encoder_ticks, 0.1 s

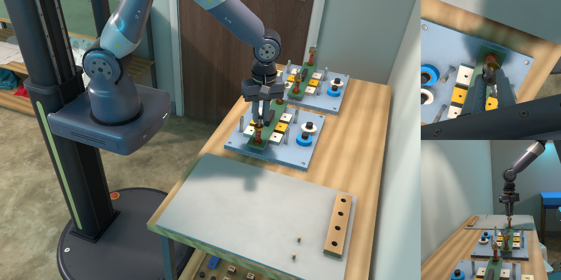R joints -16 37 93 0 50 71, 480 123 915, 1 0 -100, -82 -58 0, 17. Torso joints 516. Base. Camera 697 -754 1531, -31 72 -62, 92 40 1
1862,2474,3102,2045,2613,2861,17,516,0,0,2048

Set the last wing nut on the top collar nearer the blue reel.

1863,2481,3104,2045,2603,2860,0,516,0,0,2048
